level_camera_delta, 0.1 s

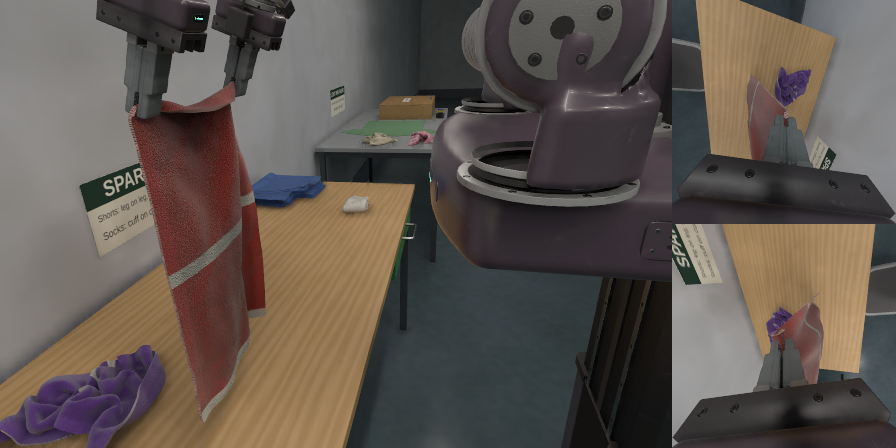R -165 47 724, -37 93 9, 90 38 -22, 7. L -218 46 494, -36 93 10, -90 -38 23, 4. Base. Camera 1401, -2 38 93, 100 5 0

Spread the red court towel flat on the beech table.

R500500500500500500501 L500500500500500500498 B500500500
